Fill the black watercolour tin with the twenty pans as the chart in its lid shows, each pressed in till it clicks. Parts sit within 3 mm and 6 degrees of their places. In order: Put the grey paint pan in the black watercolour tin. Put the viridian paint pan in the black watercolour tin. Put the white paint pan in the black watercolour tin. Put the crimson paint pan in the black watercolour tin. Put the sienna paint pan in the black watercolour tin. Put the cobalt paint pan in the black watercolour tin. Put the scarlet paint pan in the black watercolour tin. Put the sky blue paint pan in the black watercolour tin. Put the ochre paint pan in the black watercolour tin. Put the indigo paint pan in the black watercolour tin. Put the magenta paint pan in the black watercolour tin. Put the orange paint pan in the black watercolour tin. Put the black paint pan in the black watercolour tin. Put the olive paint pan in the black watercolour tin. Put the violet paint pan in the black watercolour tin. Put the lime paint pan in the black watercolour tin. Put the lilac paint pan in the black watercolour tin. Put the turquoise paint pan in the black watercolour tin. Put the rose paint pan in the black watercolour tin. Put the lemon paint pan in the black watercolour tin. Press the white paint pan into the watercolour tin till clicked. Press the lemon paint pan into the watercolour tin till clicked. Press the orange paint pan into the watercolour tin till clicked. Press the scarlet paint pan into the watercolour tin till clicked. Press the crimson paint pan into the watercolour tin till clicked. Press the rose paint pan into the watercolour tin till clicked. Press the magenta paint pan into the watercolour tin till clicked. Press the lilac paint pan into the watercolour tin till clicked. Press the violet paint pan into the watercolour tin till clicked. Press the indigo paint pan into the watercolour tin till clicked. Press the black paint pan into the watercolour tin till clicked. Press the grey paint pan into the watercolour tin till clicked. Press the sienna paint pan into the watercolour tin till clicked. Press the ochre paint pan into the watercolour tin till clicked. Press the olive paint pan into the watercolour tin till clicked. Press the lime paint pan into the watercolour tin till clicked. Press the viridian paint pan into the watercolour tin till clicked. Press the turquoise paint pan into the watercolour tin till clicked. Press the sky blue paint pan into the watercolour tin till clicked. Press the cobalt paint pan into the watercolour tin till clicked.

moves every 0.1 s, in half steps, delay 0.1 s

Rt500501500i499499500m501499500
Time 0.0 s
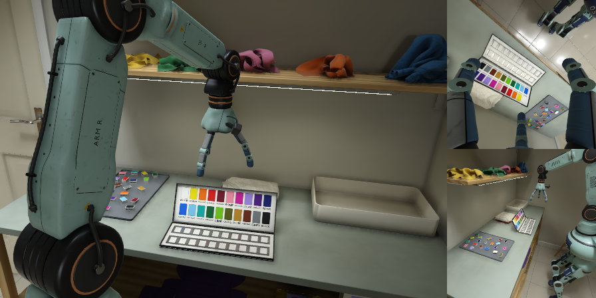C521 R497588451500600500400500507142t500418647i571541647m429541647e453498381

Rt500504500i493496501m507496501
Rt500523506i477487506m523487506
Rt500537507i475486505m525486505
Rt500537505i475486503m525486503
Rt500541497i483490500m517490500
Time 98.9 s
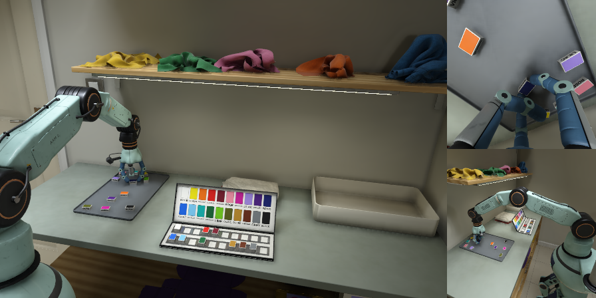C521 R406660563501600500483500599036t500528602i522512647m478512647e394560486

Ri492498498m507498497
Ri491499497m508498496
Ri490499497m509499496
Ri489500496m510499496
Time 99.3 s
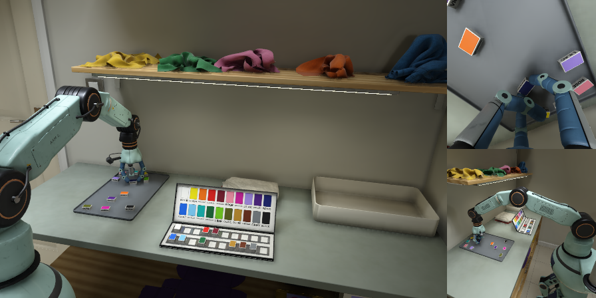C521 R406660563501600500483500599034t500528602i521511647m479511646e394560486

hold
hold
R503480495
R507462483500498500500
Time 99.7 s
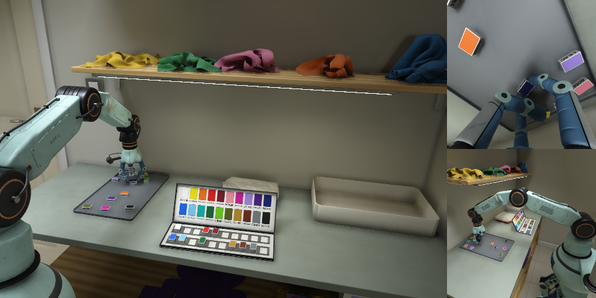C521 R406659563501600500483500599034t500528602i520512647m479511646e394560486

R522460455500486500500
R536468426500474500500
R544480412499472502500
R547492405497470501500
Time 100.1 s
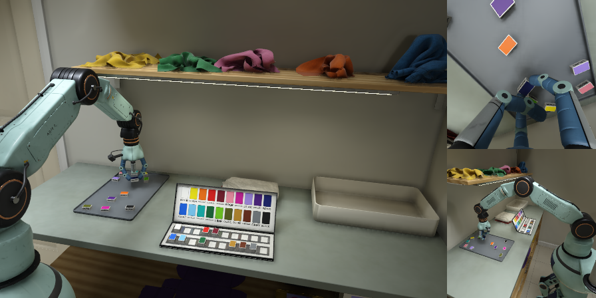C521 R412651551501600501470499596034t500528602i520512647m479511646e396546480

R548498403498470499500
R547498405498470499500
R547500405498470499500
R547500405497470501500
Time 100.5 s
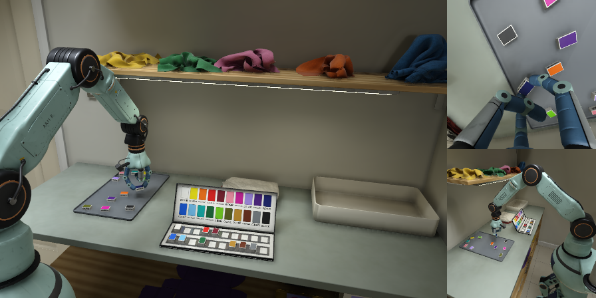C521 R422651530501600500449500586034t500528602i520512647m479511646e401532470

R548500406499470502500
R547500407500470500500
R548498406498468499500
R552498408498468499500
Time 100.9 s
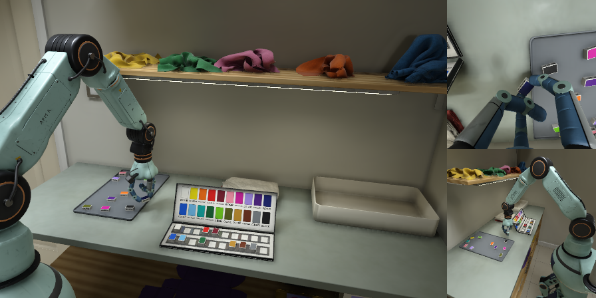C521 R433651509500600501431500572034t500528602i520512647m479511646e407523460

R559500412498470499500
R566500418498470499500
R576500426498470499500
R583500437500470500500
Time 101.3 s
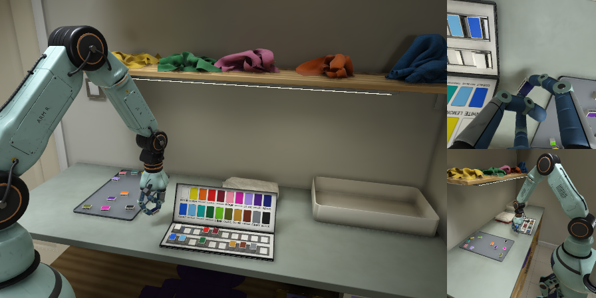C521 R447651490501600501416500554034t500528602i520512647m479511646e413518451

R589500448500470500500
R595500456498468499500
R600502468498468499500
R604500477501470498500
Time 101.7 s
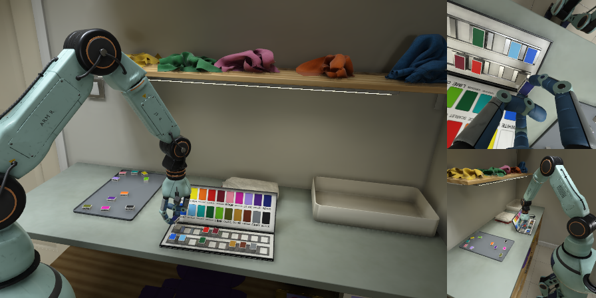C521 R467651479500600501406500533034t500528602i520512647m479511646e423520446

R605500483501476498500
R606500486498482499500
R607502488498490499500
R604502489
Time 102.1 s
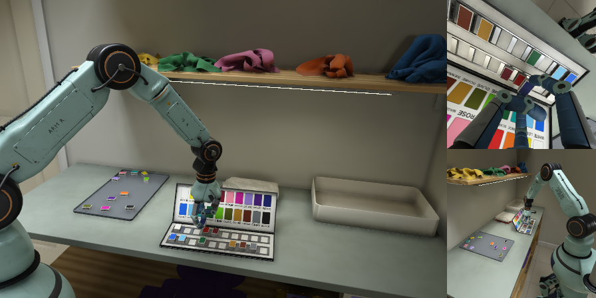C521 R491651475500600500401500517034t500528602i520512647m479511646e435527443

R604500489
R607500488
R607502488
R604502489501500498500
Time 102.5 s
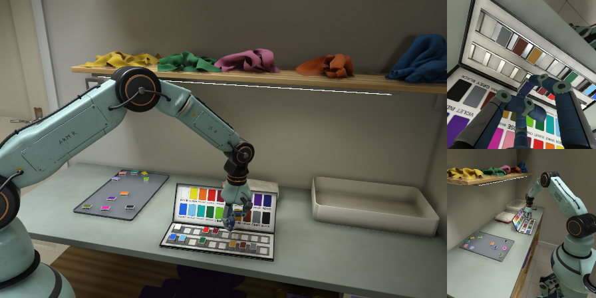C521 R514651473500600500401500516034t500528602i520512647m479511646e447539441

R601504490
R592508489
R564514494
R537518496
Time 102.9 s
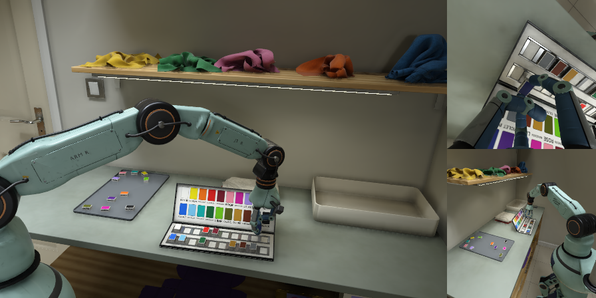C521 R534652470500600500401500516034t500528602i520512647m479511646e459557438

R516510500
hold
hold
hold
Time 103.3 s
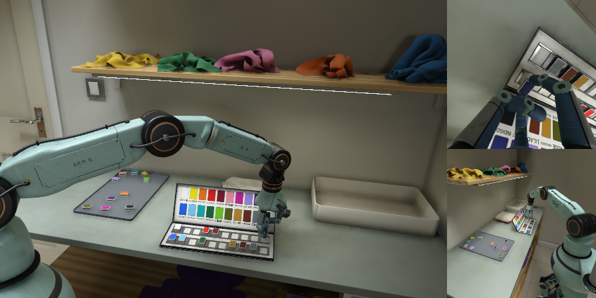C521 R538654470501600500401501516034t500528602i520512647m479511646e462565437

R500514500500498500500
R501526498500494500500
R500524500
R500516500
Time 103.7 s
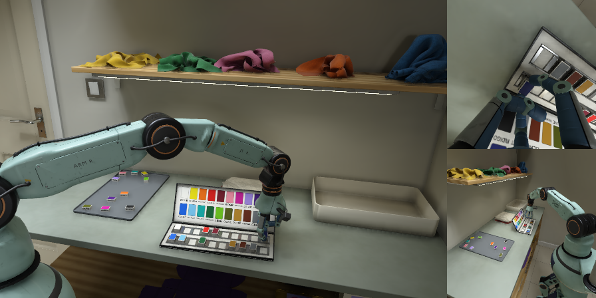C521 R538658470501600500401501514034t500528602i520512647m479511646e462566437

R500510500
hold
Ri499500500m501501501
Ri499499500m502502501
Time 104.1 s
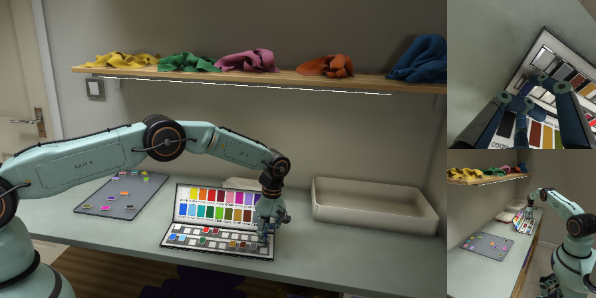C521 R538659470501600500401501514034t500528602i520512647m479511646e462568437

Ri507504500m494505501
Ri511508499m490507499
Ri511509498m490506497
Ri506504500m495503499
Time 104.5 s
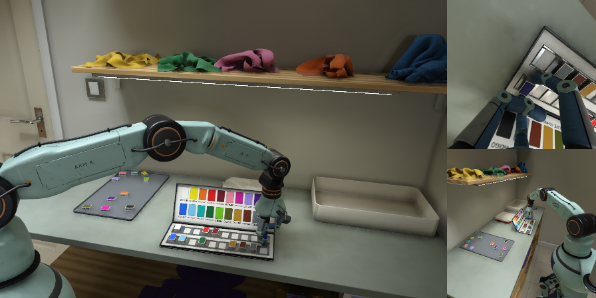C521 R538660470501600500401501514045t500528602i528516646m473516647e462568437

Ri500499500m500499500
Ri497497501m502499501
Rm503499501
hold
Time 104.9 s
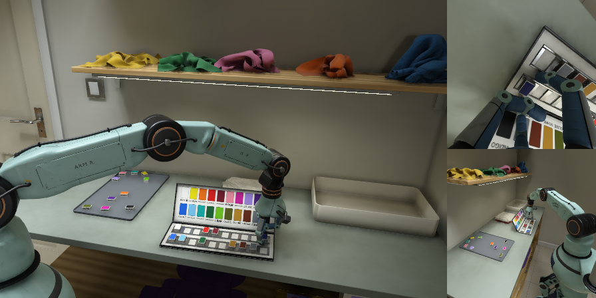C521 R538660470501600501401501514048t500528602i530517646m471517646e462568437

Ri499499500
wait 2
R493480500500502500500
R480462502500504500500
R448460506500514500500
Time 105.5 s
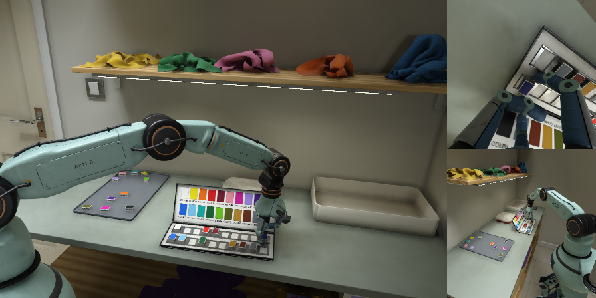C521 R537658470501600501401501514046t500528602i528516647m472516647e462566437

R415468510500524500500
R396480511500528500500
R392492511499530502500
R389498511499530502500
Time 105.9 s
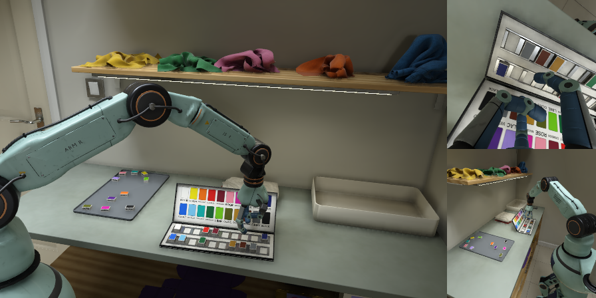C521 R521651472502600501404501529046t500528602i528516647m472516647e452545439

R389500511499530502500
R389500511499530502500
R391500512499530502500
R391500512501530503500
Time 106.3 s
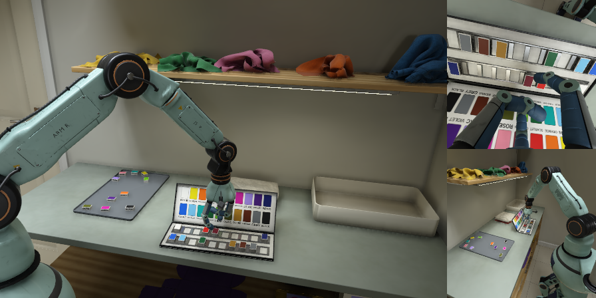C521 R496651474502600501414501551046t500528602i528516647m472516647e439530442

R390500514501530503500
R392500518499530502500
R395500522499528502500
R395500524499528502500
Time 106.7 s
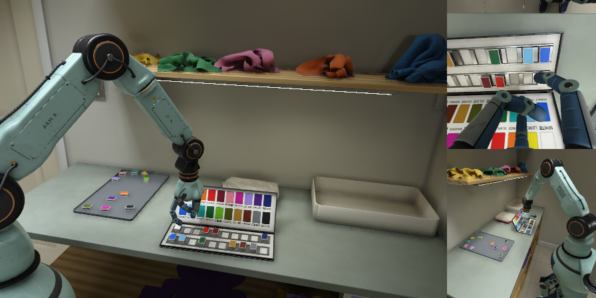C521 R472651478502600500428501569046t500528602i528516647m472516647e427521444

R393500528499530502500
R396500532501530503500
R396500534501530503500
R396500539499530502500
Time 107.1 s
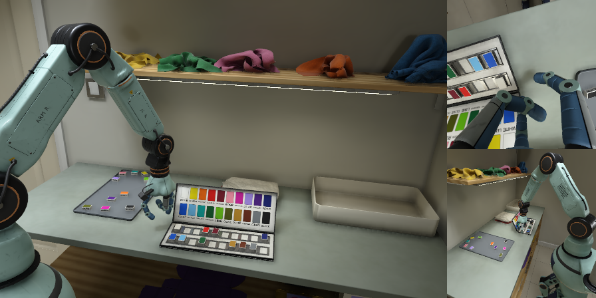C521 R449651484501600500445501583046t500528602i528516647m472516647e415517448

R400500541500530500500
R399500543502532501500
R401500546501530503500
R401500546501530503500
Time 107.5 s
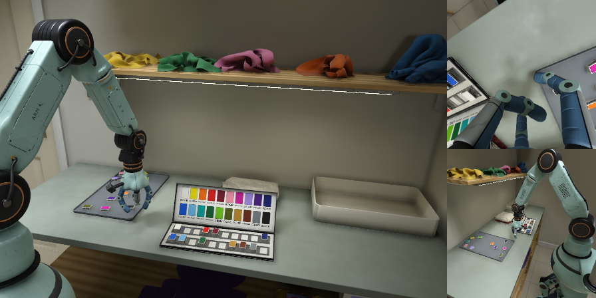C521 R426651493501600500466500594046t500528602i528516647m472516647e404515452

R401500546500530500500
R404502546500530500500
R414506540501526503500
R440512527501516503500
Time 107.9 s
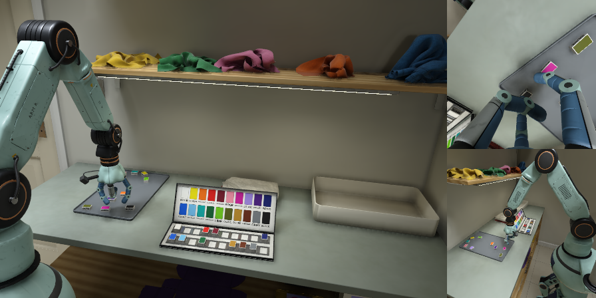C521 R404651503501600500488501599046t500528602i528516647m472516647e393516457

R462514517
R483510509502502501500
hold
hold
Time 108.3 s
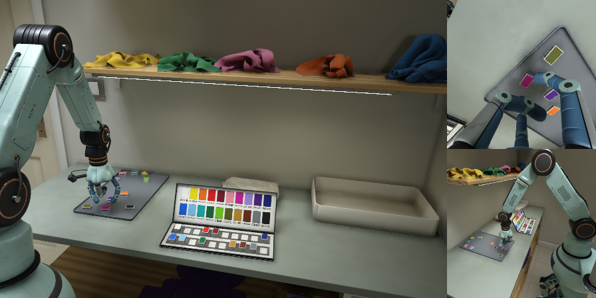C521 R394654507501600500495500600046t500528602i528516647m472516647e389518460

hold
R501514498
R501528498
R500530500499498502500
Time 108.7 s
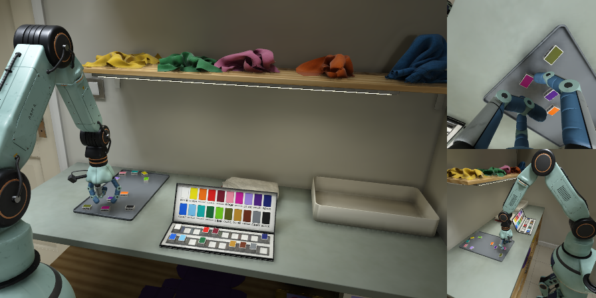C521 R394655507500600500495500600046t500528602i528516647m472516647e389519461

R500524500
R501512498500500500500
R501504498
hold
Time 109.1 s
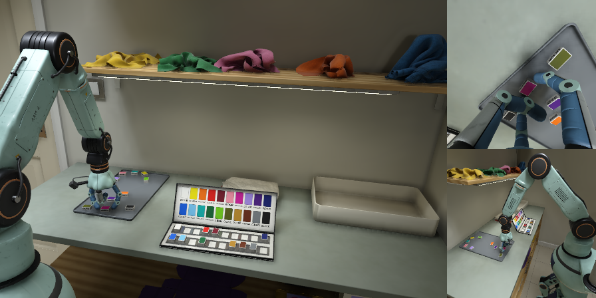C521 R394660507500600500495500600046t500528602i528516647m472516647e390522464

hold
Ri491495500m508495500
hold
Ri493496500
hold
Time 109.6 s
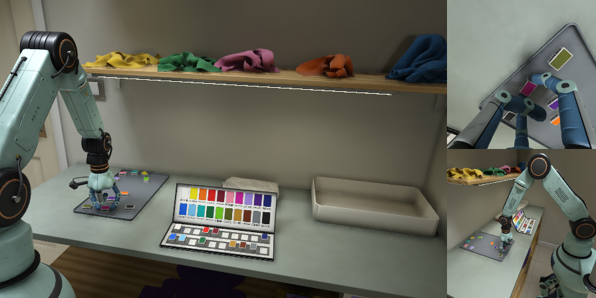C521 R394660507500600500495500600038t500528602i523513647m477513647e390522464

Ri496499499m504498499
Ri494499499m506498499
Ri492499498m507497498
Ri491499498m508498497
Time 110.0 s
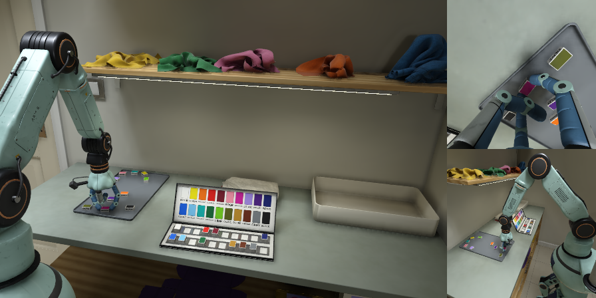C521 R394660507500600500495500600035t500528602i521511647m479511647e390522464

Ri490499497m509498497
Ri490499497m511499496
hold
hold
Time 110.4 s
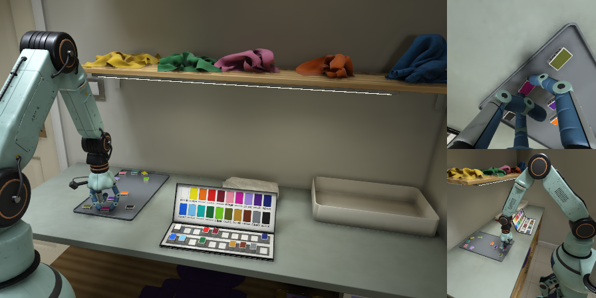C521 R394660507500600500495500600034t500528602i521511647m479511647e390522464

R504484498
R513466494500498500500
R541462482500486500500
R569466469500474500500
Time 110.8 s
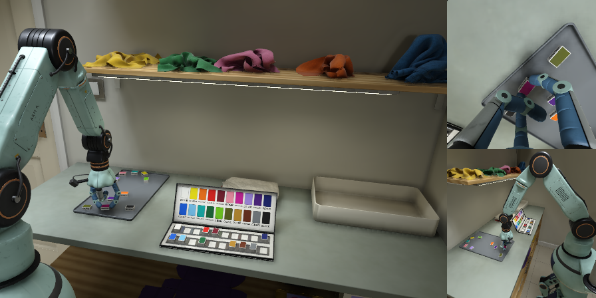C521 R396656506500600500494500600034t500528602i521511647m479511647e390520461

R585480462500468500500
R593492460500466500500
R593498457498468499500
R593500457498468499500
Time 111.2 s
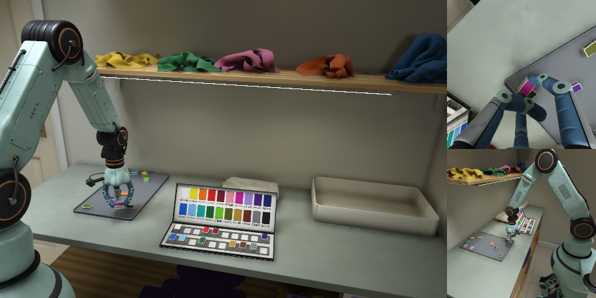C521 R413651498499600500472500596034t500528602i521511647m479511647e398515455

R593500460500466500500
R593500460500466500500
R595500461499466497500
R593500464499466497500
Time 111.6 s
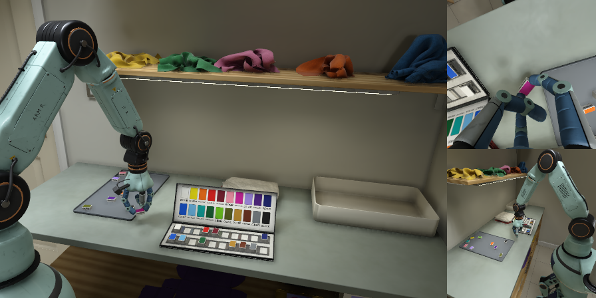C521 R437651488499600500446500584034t500528602i521511647m479511647e411516449

R595500468498466499500
R598500472498468499500
R599502474501468498500
R599500477501466498500
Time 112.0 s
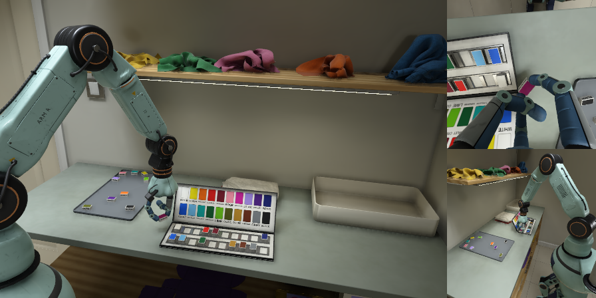C521 R456651482500600499429500570034t500528602i521511647m479511647e419518447

R600500480499466497500
R600500484499466497500
R602500488500466500500
R602500488500468500500
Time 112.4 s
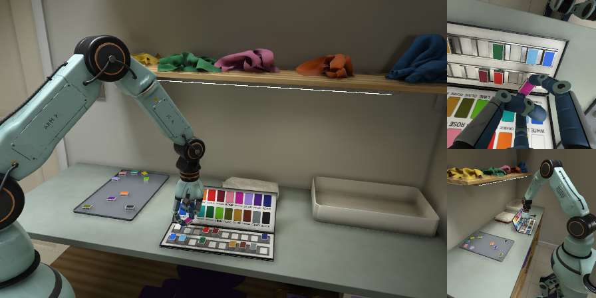C521 R478651477500600500413501550034t500528602i521511647m479511647e430524444

R604502489501468498500
R600502491501468498500
R595504493501468498500
R585508494501472498500
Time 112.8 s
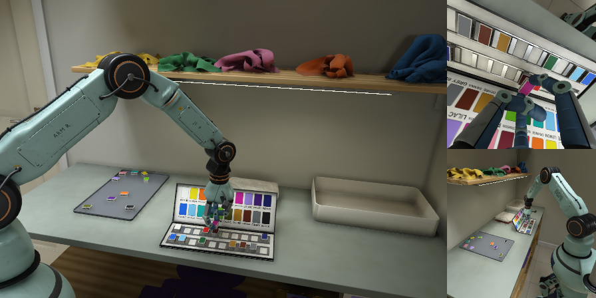C521 R500651475500600500404500527034t500528602i521511647m479511647e442534442

R556514496499484497500
R532516498
R514512499
hold
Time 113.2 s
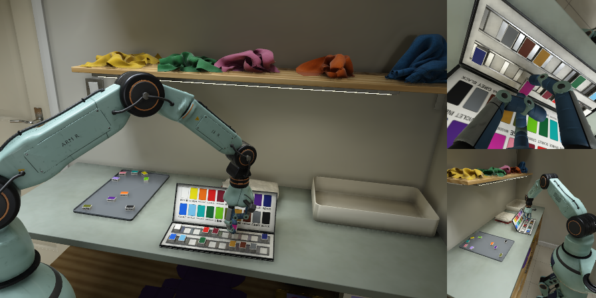C521 R514654474501600499401501513034t500528602i521511647m479511647e450543441

hold
hold
R497510501
R497522501502502501500
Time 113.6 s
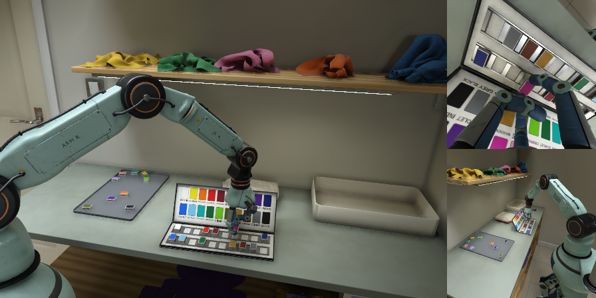C521 R514655474501600500401501514034t500528602i521511647m479511647e450543441

R500522500
R502516501
R500508500
hold
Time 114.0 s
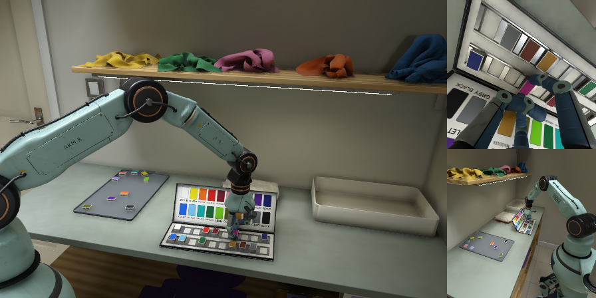C521 R514659474501600500401501514034t500528602i521511647m480511647e451546442

Ri498500499m501501500
Ri497500498m501502500
Ri505505499m493506500
Ri510508499m489508499
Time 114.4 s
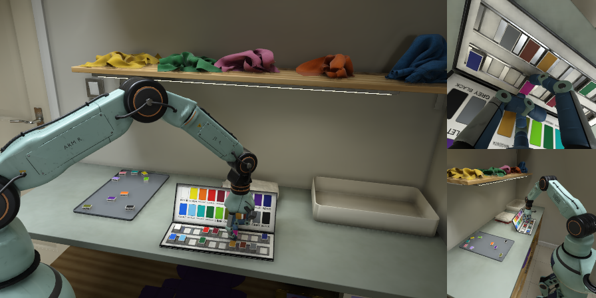C521 R514659474501600500401501514036t500528602i522511647m479511647e451546442

Ri513510499m488508498
Ri507504501m495502500
Ri500499501m501499501
Ri496497501m504497501
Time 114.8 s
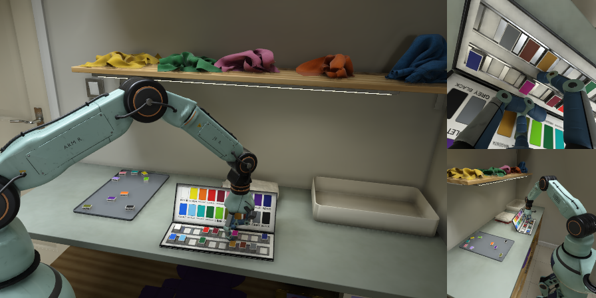C521 R514659474501600500401501514053t500528602i532520646m468518646e451546442

Ri496497500
hold
hold
hold
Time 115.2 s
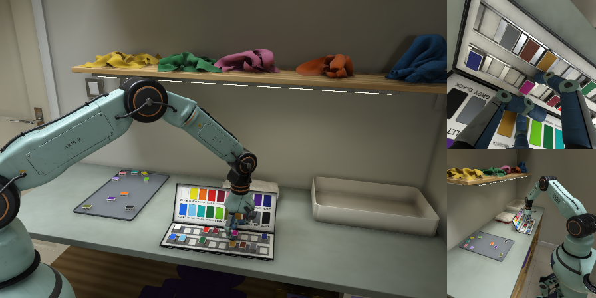C521 R514659474501600500401501514046t500528602i529517647m472516647e451546442

hold
R493482500
R480464502500504500500
R448460506500516500500
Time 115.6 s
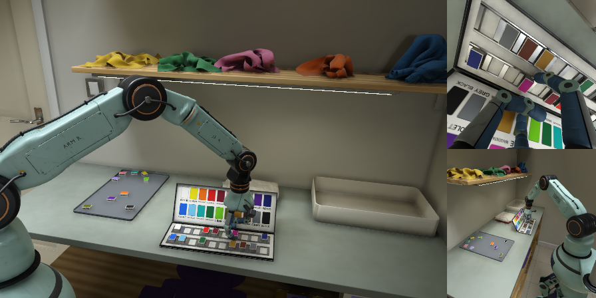C521 R513656474501600500401501515046t500528602i528516647m472516647e450544442

R416468509500526500500
R396480511498532499500
R392492511499532502500
R392498511499532502500
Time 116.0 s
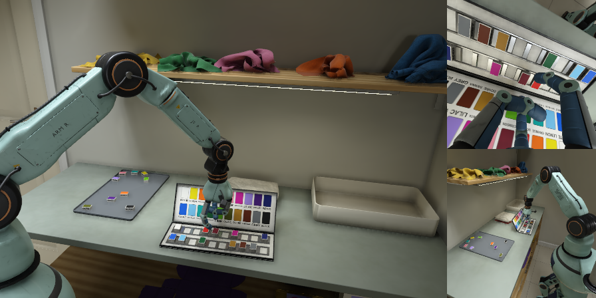C521 R494651476502600500406502535046t500528602i528516647m472516647e440531443

R393500512499534502500
R391500512499534502500
R391500512499532502500
R391500515499532502500
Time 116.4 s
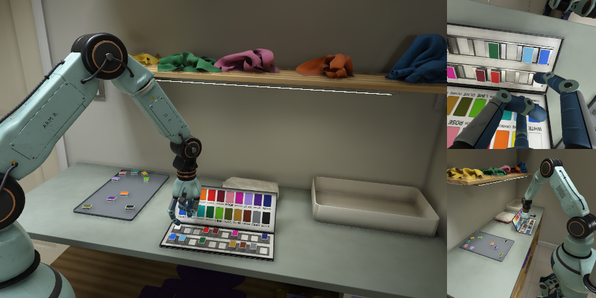C521 R470651478501600500418501557046t500528602i528516647m472516647e427522445

R395500522499534502500
R397500533501534503500
R402500545502532501500
R407500552500532500500
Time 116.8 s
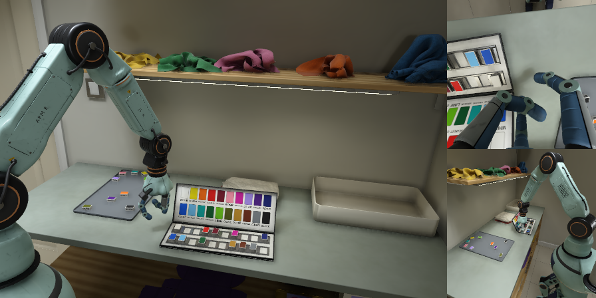C521 R447651484501600500435501576046t500528602i528516647m472516647e415517447

R411500561499534502500
R420500574501534503500
R427500580502534501500
R433500586502534501500
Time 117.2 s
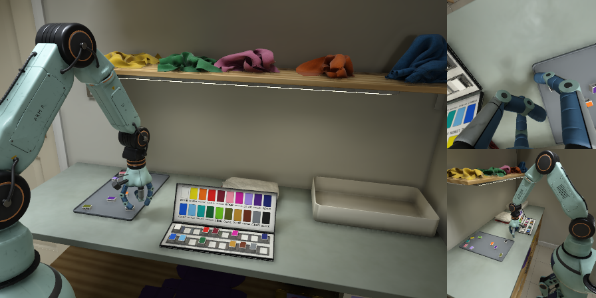C521 R427651499501600499456501590046t500528602i528516647m472516647e406517454

R440502590501534503500
R443502594501534503500
R444502592502532501500
R443502589500532500500
